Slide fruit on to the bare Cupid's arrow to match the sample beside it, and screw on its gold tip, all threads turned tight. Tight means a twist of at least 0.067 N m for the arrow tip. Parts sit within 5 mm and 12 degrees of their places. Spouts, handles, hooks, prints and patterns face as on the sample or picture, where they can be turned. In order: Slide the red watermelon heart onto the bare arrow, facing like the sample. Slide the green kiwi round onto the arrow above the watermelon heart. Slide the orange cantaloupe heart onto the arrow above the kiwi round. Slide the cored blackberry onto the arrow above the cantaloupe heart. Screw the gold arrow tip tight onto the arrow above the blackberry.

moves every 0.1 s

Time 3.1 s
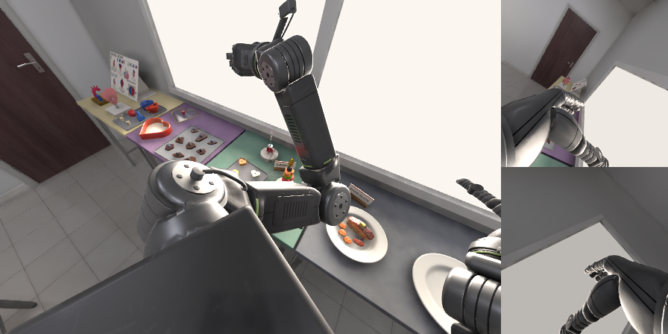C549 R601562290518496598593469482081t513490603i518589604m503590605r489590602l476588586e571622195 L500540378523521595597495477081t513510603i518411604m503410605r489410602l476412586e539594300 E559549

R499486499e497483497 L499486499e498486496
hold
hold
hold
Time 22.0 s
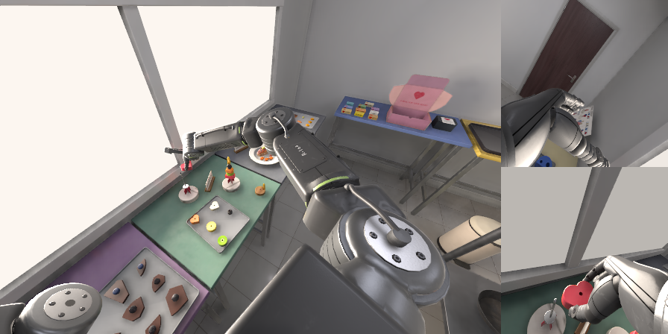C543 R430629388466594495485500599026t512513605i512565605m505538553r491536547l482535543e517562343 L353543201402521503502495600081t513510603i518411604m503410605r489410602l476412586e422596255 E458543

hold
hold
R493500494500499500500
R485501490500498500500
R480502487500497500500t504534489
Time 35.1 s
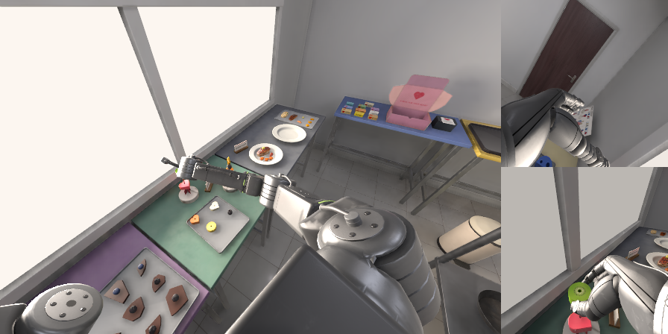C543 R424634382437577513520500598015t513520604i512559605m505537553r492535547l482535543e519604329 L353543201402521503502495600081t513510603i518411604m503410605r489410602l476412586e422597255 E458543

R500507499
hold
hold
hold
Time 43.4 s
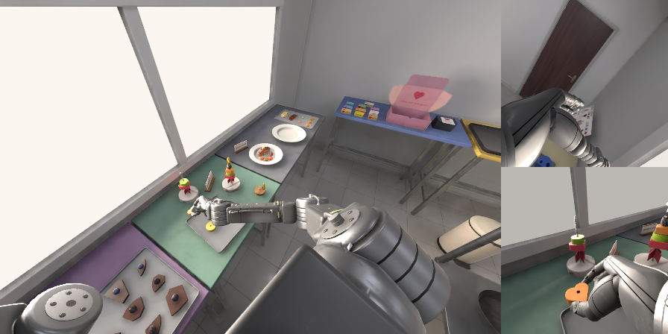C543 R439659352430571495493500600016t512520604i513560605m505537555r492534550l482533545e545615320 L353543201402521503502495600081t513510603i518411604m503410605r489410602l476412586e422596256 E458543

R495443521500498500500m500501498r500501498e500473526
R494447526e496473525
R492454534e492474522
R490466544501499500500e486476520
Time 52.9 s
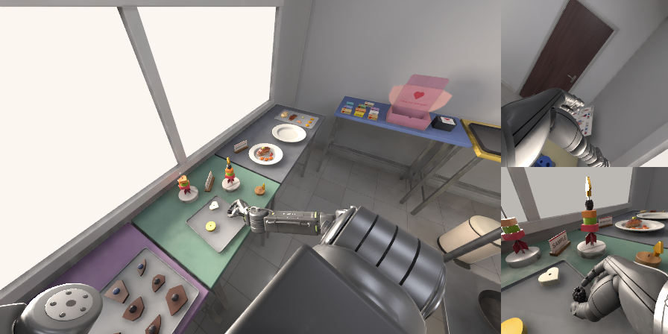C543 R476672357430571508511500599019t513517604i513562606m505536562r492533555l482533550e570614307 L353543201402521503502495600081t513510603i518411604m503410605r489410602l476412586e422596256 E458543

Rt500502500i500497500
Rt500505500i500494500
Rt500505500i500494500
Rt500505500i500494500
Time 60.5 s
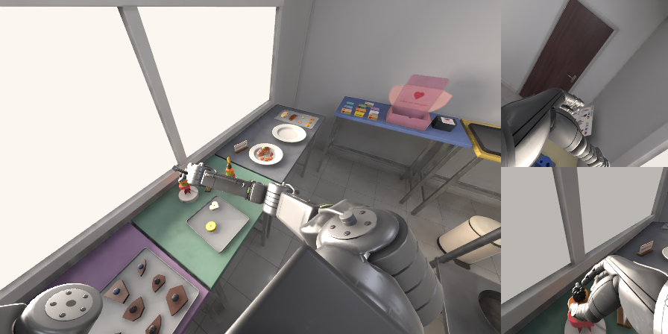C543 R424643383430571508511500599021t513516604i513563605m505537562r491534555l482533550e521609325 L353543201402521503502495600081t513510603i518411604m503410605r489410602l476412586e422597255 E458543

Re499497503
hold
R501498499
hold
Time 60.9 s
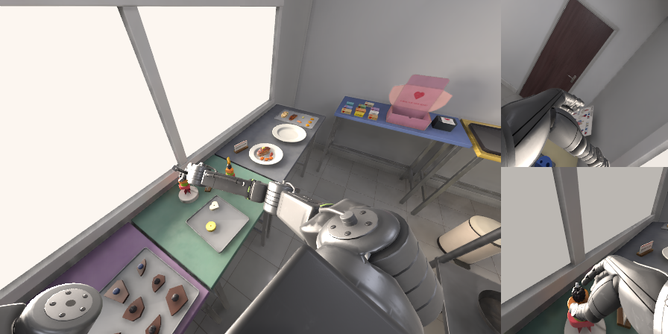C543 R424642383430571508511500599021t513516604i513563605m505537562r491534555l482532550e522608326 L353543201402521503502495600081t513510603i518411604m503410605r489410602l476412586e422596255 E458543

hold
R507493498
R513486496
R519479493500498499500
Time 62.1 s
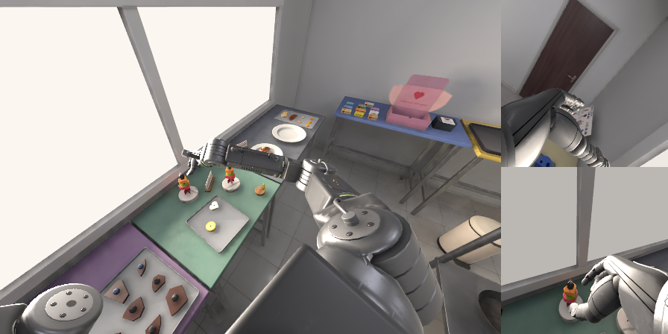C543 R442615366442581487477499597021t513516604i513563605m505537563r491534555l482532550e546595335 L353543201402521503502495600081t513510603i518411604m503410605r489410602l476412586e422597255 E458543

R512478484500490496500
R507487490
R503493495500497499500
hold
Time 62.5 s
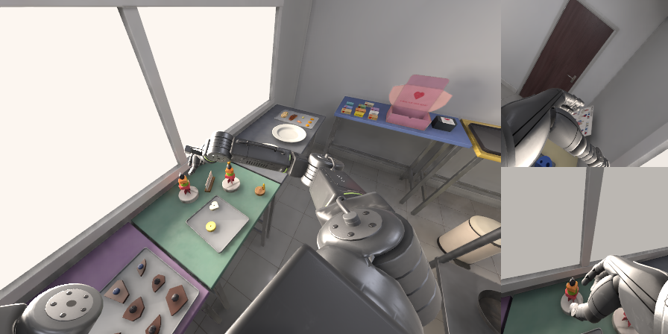C543 R445611363445582484471500596021t513516604i513563605m505537563r491534555l482532550e549591336 L353543201402521503502495600081t513510603i518411604m503410605r489410602l476412586e422597255 E458543

R500499499
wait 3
R500497499 L500498498
R500493499e499493501 L500494498e500495500
R500486499e499486501 L500487498e500488500
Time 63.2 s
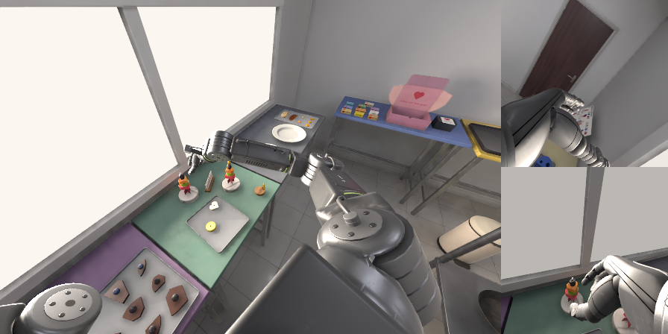C543 R444611363445582483471500596021t513516604i513563605m505537563r491534555l482532550e549591336 L353543201402521503502495600081t513510603i518411604m503410605r489410602l476412586e422596255 E458543

R501479499e499478501 L501479499e501480500
R501472498e499474501 L501473498e499474501
R501469498e498473501 L501470498e498471501
R500469498e498474501 L500470498e498471501
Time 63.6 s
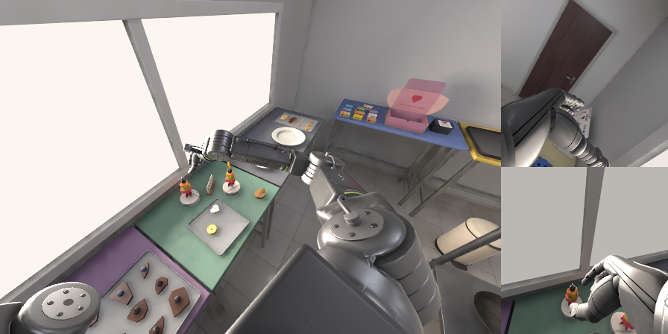C543 R445610363445582484471500596021t513516604i513563605m505537563r491534555l482532550e549590337 L353542201402521503502495600081t513510603i518411604m503410605r489410602l476412586e421595256 E458543

R500472499e498475500 L500472499e499473500
R500473499e498475500 L500473499e500474500
R500474499e499475500 L500474499e501475500
R501473499e499474500 L500474498e501475500
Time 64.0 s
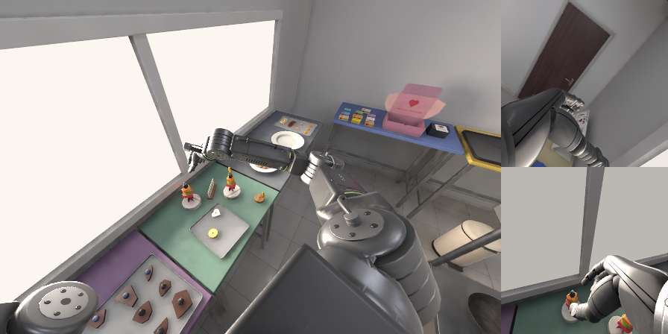C543 R445609363446582484471500596021t513516604i513563605m505537563r491534555l482532550e549590337 L353541201402521503502495600081t513510603i518411604m503410605r489410602l476412586e421595256 E458543

R501474498e499474500 L500475498e501475500
R501474498e499475500 L501475498e501476500
R500475498e498476500 L501476499e501477500
R500475499e498476500 L501476499e501477500
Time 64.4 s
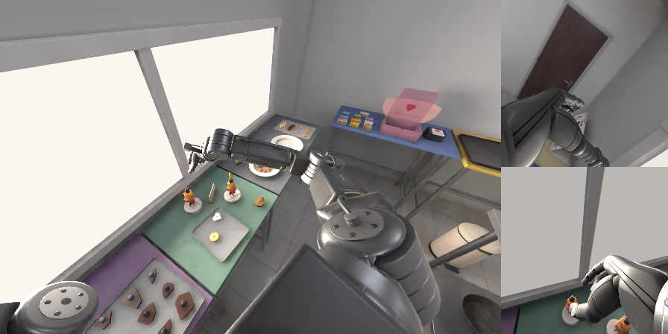C543 R445609363445582484471500596021t513516604i513563605m505537563r491534555l482532550e549589337 L353541201402521503502495600081t513510603i518411604m503410605r489410602l476412586e421594256 E458543

R500475499e498476500 L500476499e501477500
R500475499e499476500 L500476498e501476500
R500478499e499477499 L500478498e502478499
R500482498e499479499 L500483498e504483498
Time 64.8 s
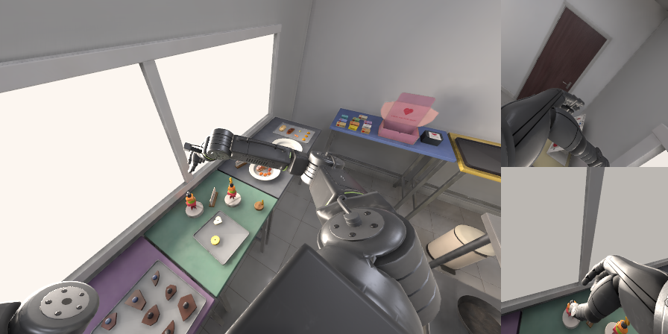C543 R445609363445582483471500596021t513516604i513563605m505537563r491534555l482532550e549590337 L353542201402521503502495600081t513510603i518411604m503410605r489410602l476412586e421595256 E458543

L500490498e504490499
Le502496499
hold
hold
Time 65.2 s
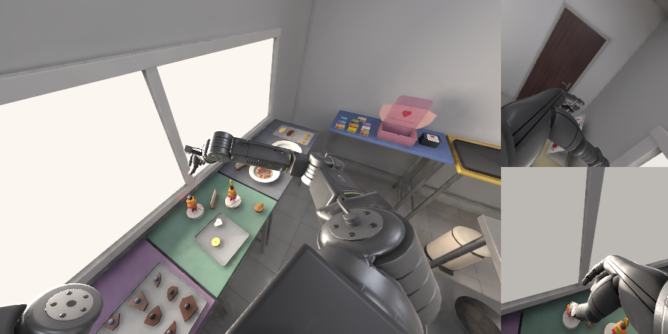C543 R444611363446582483471500596021t513516604i513563605m505537563r491534555l482532550e549591337 L353544201402521503502495600081t513510603i518411604m503410605r489410602l476412586e422597255 E458543

B500499500
R501498499 L501499498 B501495500
B503488500
B506480500
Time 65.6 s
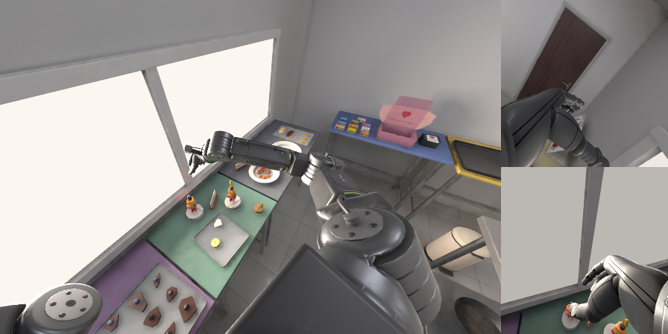C543 R445611364446582484471499596021t513516604i513563605m505537563r491534555l482532550e550591338 L353544201402522503502494600081t513510603i518411604m503410605r489410602l476412586e423597257 E458543

B508473500
B510466500
B511460500
B512454500
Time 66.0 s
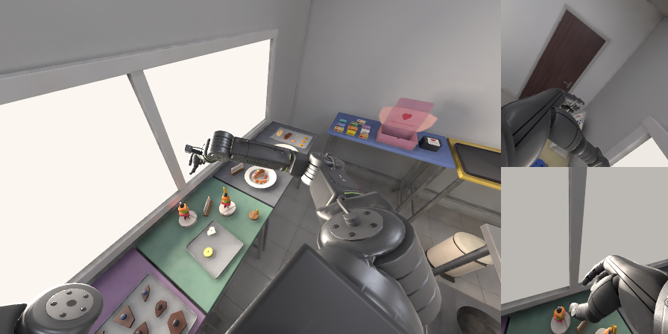C543 R445611364446582484471500596021t513516604i513563605m505537563r491534555l482532550e550590337 L353544201402521503502495600081t513510603i518411604m503410605r489410602l476412586e423597256 E458543

B514449500
B515445501
B517441501
B517438500
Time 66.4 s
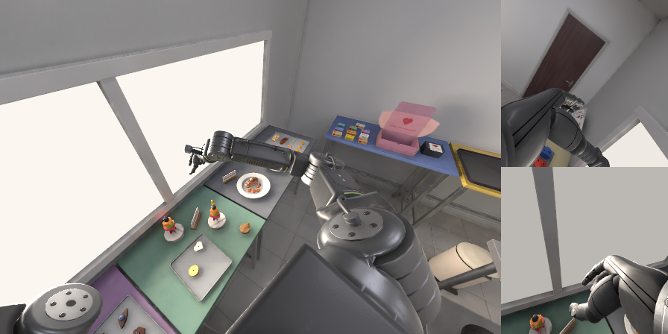C543 R445611363446582484471500596021t513516604i513563605m505537563r491534555l482532550e550590337 L353543201402521503502494600081t513510603i518411604m503410605r489410602l476412586e422597256 E458543

B518436500
B518434500
B519433500
B518434500
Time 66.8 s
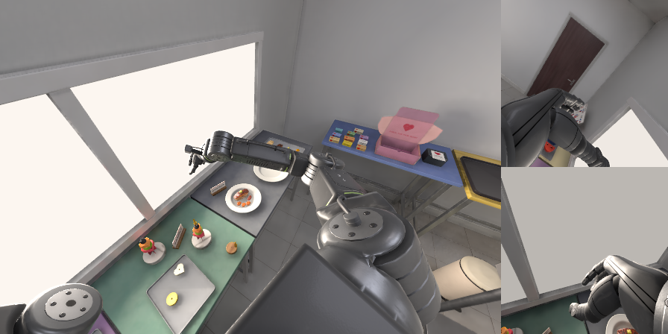C543 R445611363445582484471500596021t513516604i513563605m505537563r491534555l482532550e550590337 L353543201402521503502495600081t513510603i518411604m503410605r489410602l476412586e422596255 E458543

B518435500
B517437500
B517439500
B516443500
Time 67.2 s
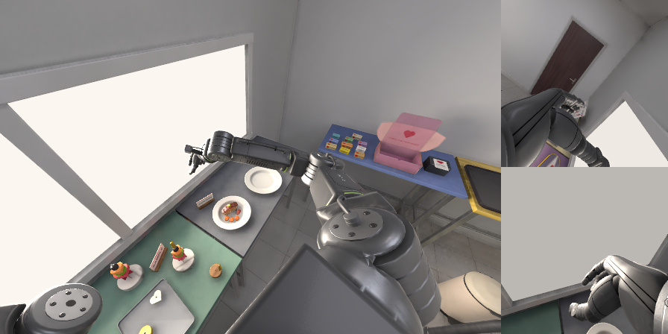C543 R445611363445582483471500596021t513516604i513563605m505537563r491534555l482532550e551590339 L353543201402521503502495600081t513510603i518411604m503410605r489410602l476412586e424596258 E458543

B515447500
B513452501
B512457501
B510464500
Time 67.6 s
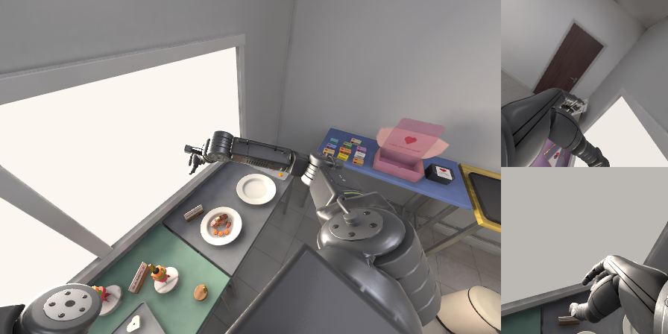C543 R444611363445582483471500596021t513516604i513563605m505537563r491534555l482532550e549590336 L353543201402521503502495600081t513510603i518411604m503410605r489410602l476412586e421596254 E458543

B508470500
B506477500
B505484500
B503492500
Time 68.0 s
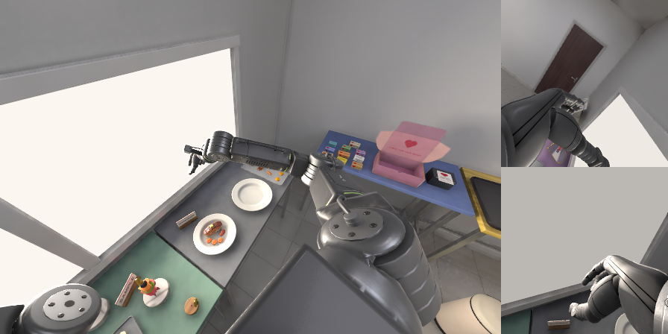C543 R444611363445582483471500596021t513516604i513563605m505537563r491534555l482532550e549590336 L353543200402521503502495600081t513510603i518411604m503410605r489410602l476412586e421596254 E458543

hold
hold
hold
hold
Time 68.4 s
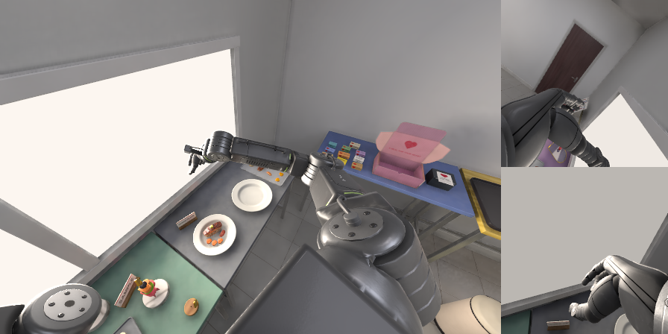C543 R445611363446582484471500596021t513516604i513563605m505537563r491534555l482532550e550590337 L353543201402521503502494600081t513510603i518411604m503410605r489410602l476412586e422596256 E458543

hold
hold
hold
hold
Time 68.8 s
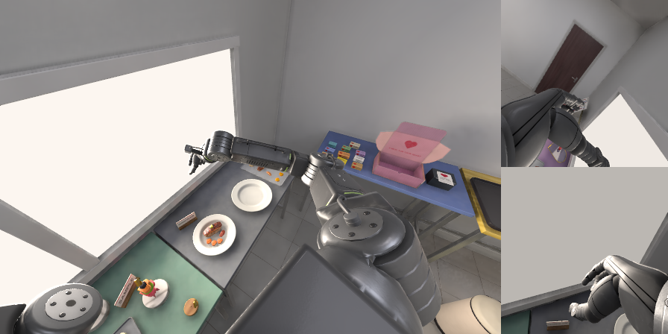C543 R445611363445582483471500596021t513516604i513563605m505537563r491534555l482532550e549590336 L353543201402521503502495600081t513510603i518411604m503410605r489410602l476412586e422596255 E458543

hold
hold
hold
hold
E501500
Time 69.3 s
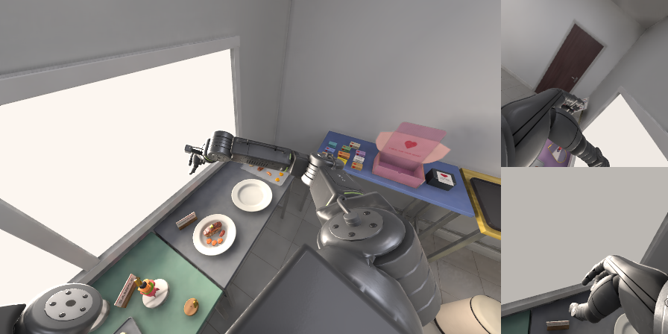C543 R445611363445582483471500596021t513516604i513563605m505537563r491534555l482532550e550590336 L353543201402521503502495600081t513510603i518411604m503410605r489410602l476412586e422596255 E458543

E514503
E538509
E571517
E603524
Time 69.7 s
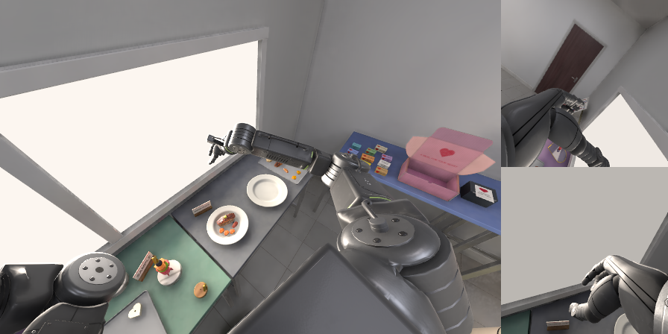C545 R469610371443582493488500599021t513516604i513563605m505537563r491534555l482532550e568590326 L350542227404521520520495598081t513510603i518411604m503410605r489410602l476412586e428596269 E468545

E630530
E648535
E658537
E657537
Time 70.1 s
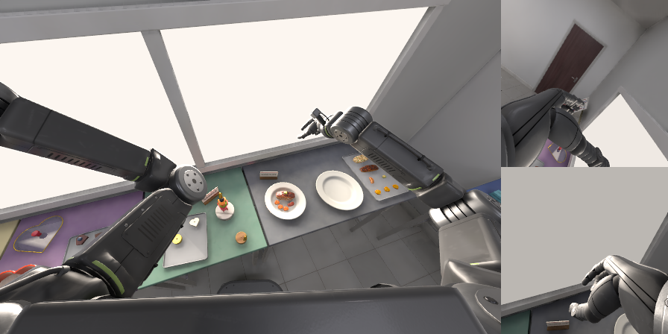C554 R556607363450582527548500588021t513516604i513563605m505537563r491534555l482532550e610587269 L376540315434521572573495568081t513510603i518411604m503410605r489410602l476412586e463593303 E503554

E646534
E625529
E597523
E562515
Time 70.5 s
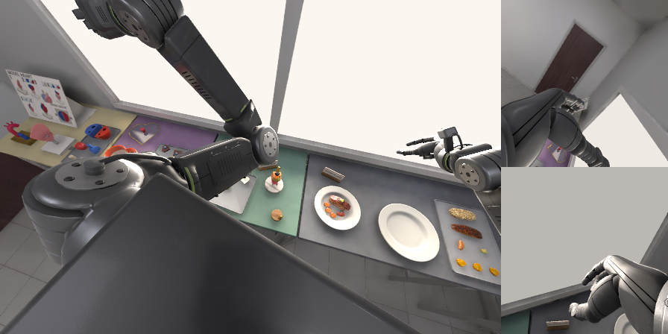C561 R614605318470582549585500552021t513516604i513563605m505537563r491534555l482532550e614585209 L434537366479521595597495523081t513510603i518411604m503410605r489410602l476412586e504591312 E533561

hold
hold
hold
hold
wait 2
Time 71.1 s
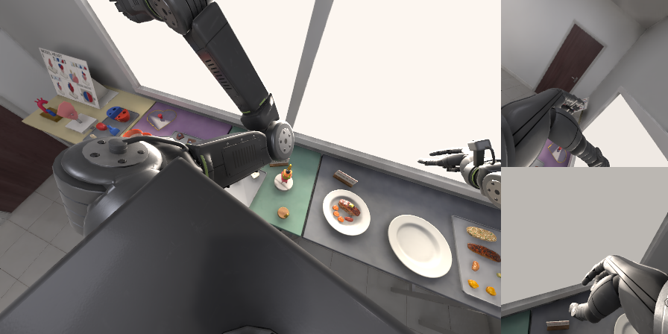C562 R620605309474582551589500546021t513516604i513563605m505537563r491534555l482532550e612584201 L444537370486521597599495516081t513510603i518411604m503410605r489410602l476412586e509590312 E537562

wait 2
L499498500502499501500
L499496502505498503500
L501493505509497506500
L504490507513497509500e485524494
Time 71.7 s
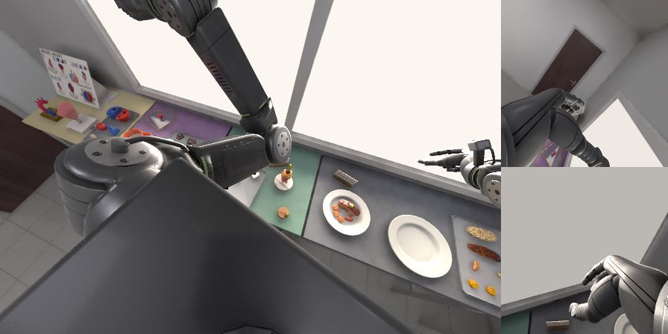C562 R620605309474582551589500546021t513516604i513563605m505537563r491534555l482532550e612584201 L444535371482514597598498518081t513510603i518411604m503410605r489410602l476412586e508592311 E537562

L509488510517498511500e479531492
L516488512521501513500e474536488
L525488514525505516500e469539484
L538492515528511518500e464543479
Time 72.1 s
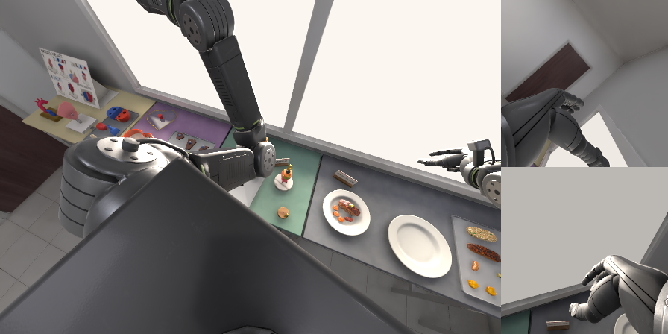C562 R620605309474582551589500546021t513516604i513563605m505537563r491534555l482532550e612584201 L451530376484486598598510518081t513510603i518411604m503410605r489410602l476412586e500604308 E537562

L552500516529519519500e457545474
L568513516528529519500e450545469
L583531513525540519500e443543463
L595553506519552517500e437540457
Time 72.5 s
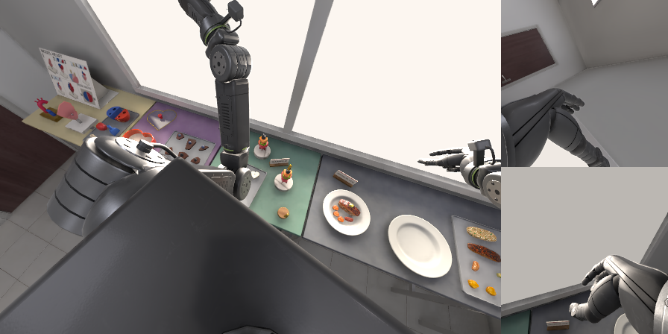C562 R620605309474582551589500546021t513516604i513563605m505537563r491534555l482532550e612584201 L477534381523455586595530490081t513510603i518411604m503410605r489410602l476412586e484619298 E537562

L603580494509562515500e431534452
L607607478497571513500e426526449
L607633458484575515500
L606656435471576521500e431507456
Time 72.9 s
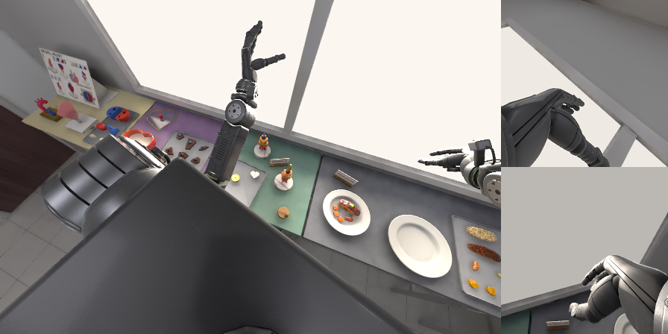C562 R620605309474582551589500546021t513516604i513563605m505537563r491534555l482532550e612584201 L517571371585467540551540424081t513510603i518411604m503410605r489410602l476412586e462629280 E537562

L605678409462575532500e441500469
L605685383463572548500e459497492
L601657368482567554500e484497517
L591601369508561545500e509496539
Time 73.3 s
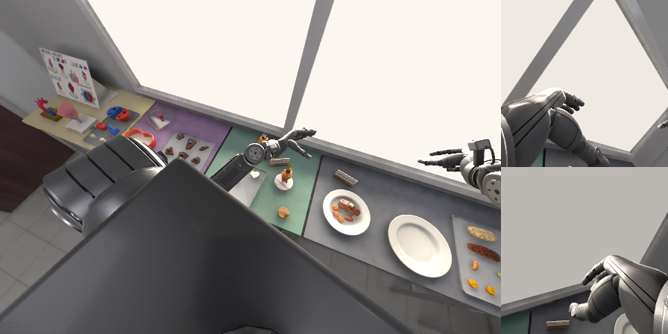C562 R620605309474582551589500546021t513516604i513563605m505537563r491534555l482532550e613584202 L554630329591518464461512408081t513510603i518411604m503410605r489410602l476412586e448629274 E537562

L579547380530557527500e525493554
L562517393542554512500e532489560
L542510405546552503500e533484561
L522517418546550499500e532479559
